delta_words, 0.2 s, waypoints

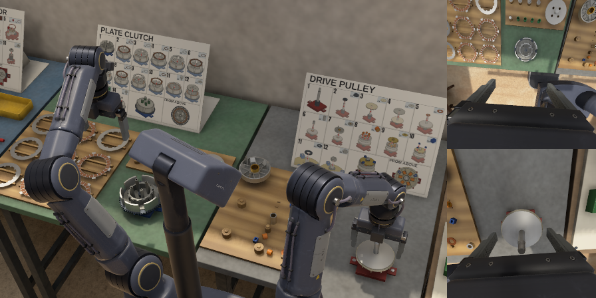R 319 1347 995, 0 100 1, 93 0 -37, 106. L -373 1075 1198, 0 100 0, 93 0 -37, 110. Base. Camera 1432, -4 70 72, 100 6 0

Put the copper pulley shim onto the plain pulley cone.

R left 10 up 39 away 2 tipaway 0 L right 0 tipaway 0 B500500500
